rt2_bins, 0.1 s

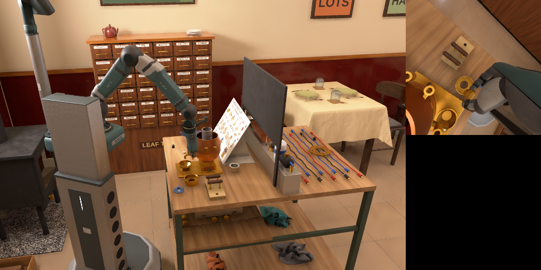R 182 -458 186, 55 25 -80, -72 -34 -60, 13, tips 15 28 125, 16 67 125, 6 45 64. Base. Camera -1167 -1005 974, 85 31 -43, 34 -94 -1

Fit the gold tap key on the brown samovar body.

0 142 138 131 128 128 131 255 128 128 128 128 128 128 128 128 128 128 128 128
